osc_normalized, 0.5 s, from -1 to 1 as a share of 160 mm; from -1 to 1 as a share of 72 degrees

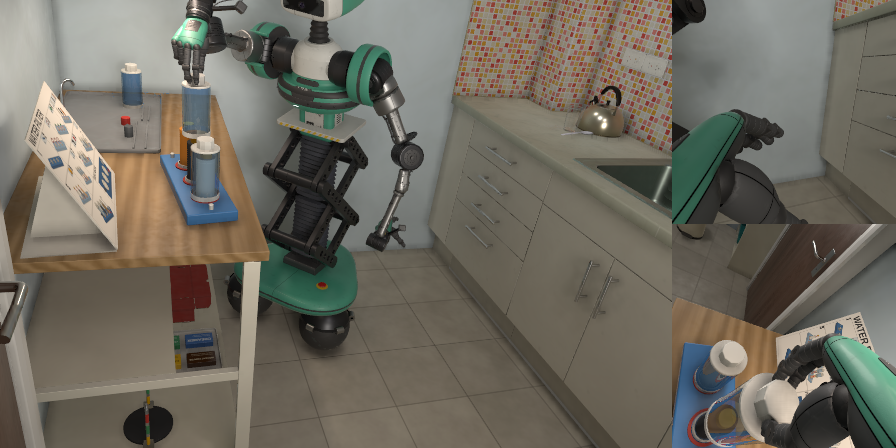R 664 -7 1161, 1 0 -100, 92 39 1, 36, tips 15 20 124, 24 71 126, 6 71 125, -10 43 56, -22 41 51. L -112 350 508, -77 32 -55, 60 63 -48, 96, tips 15 12 123, 21 -106 124, 4 -106 125, -13 -107 122, -28 -104 102. Base. Camera 1758 947 1532, -80 -37 -47, -48 87 12

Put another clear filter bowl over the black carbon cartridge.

[0.006, 0.011, -0.400, 0.007, 0.000, 0.000, 0.56, 0.000, 0.000, 0.000, 0.000, 0.000, 0.000, 0.000, 0.000, 0.000, 0.000, 0.000, 0.000, 0.000, 0.000, 0.000, 0.000, 0.000, 0.000, 0.000, 0.000, 0.000, -1.00, 0.000, 0.000, 0.000, 0.000, 0.000, 0.000, 0.000, 0.000, 0.000, 0.000, 0.000, 0.000, 0.000, 0.000, 0.000, 0.000, 0.000, 0.000]
